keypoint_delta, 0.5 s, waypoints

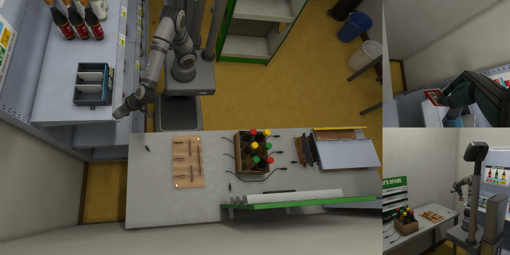R -239 894 380, -23 95 22, -86 -9 -50, 0, tips 13 32 105, 14 42 105, 5 37 59. Base. Camera 1098, 9 93 35, 100 -9 0

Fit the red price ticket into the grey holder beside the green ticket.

R418479604527502505521502519t501507498i500497499m500500501 B500500500
